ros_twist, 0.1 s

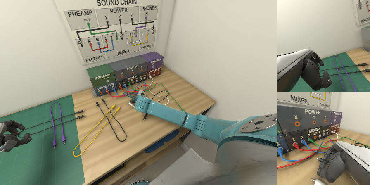R 560 -249 -3, 56 27 -78, 43 -90 0, 2, tips 18 34 107, 18 58 108, 7 43 74. L 525 242 119, 38 -28 -88, -90 -32 -29, 12, tips 17 -28 107, 17 -66 108, 6 -44 74. Base. Head -31 45. Camera 150 -42 512, 61 -36 -71, -52 -86 0

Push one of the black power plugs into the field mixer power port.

right_twist: {linear: {x: 0.000, y: 0.000, z: 0.000}, angular: {x: 0.00, y: 0.00, z: 0.00}}
right_gripper: {position: 0.000}
right_thumb: {thumb_x: 0.012, thumb_y: 0.102, thumb_z: -0.081}
right_index: {index_x: 0.020, index_y: -0.096, index_z: -0.081}
right_middle: {middle_x: 0.000, middle_y: 0.000, middle_z: -0.020}
left_twist: {linear: {x: 0.000, y: 0.000, z: 0.000}, angular: {x: 0.00, y: 0.00, z: 0.00}}
left_gripper: {position: 0.012}
left_thumb: {thumb_x: 0.000, thumb_y: 0.000, thumb_z: 0.000}
left_index: {index_x: 0.000, index_y: 0.000, index_z: 0.000}
left_middle: {middle_x: 0.000, middle_y: 0.000, middle_z: 0.000}
cmd_vel: {linear: {x: 0.000, y: 0.000}, angular: {z: 0.00}}
head: {pan: 0.00, tilt: 0.00}
